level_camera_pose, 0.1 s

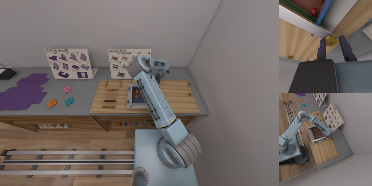R 178 650 598, 0 100 0, -71 0 70, 33. Base. Head 0 54. Camera 741, 0 81 59, 100 0 0
R545663399500600500429500570033 B500500500 E500500

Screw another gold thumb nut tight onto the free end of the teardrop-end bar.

hold
